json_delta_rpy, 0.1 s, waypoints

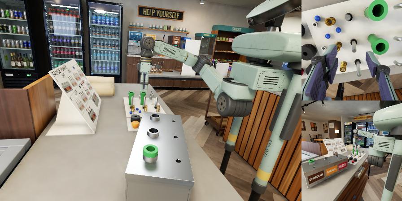R 631 -249 140, 0 1 -100, 0 -100 -1, 52. Base. Camera 607 688 397, -2 -94 -34, -100 -1 8

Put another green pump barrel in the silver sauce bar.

{"arm": {"position": {"x": 3.7, "y": -63.4, "z": -7.1}, "rotation": {"roll": -0.4, "pitch": 0.2, "yaw": -0.1}}, "base": {"forward": -0.2, "left": -0.2, "turn_left": 0.0}}
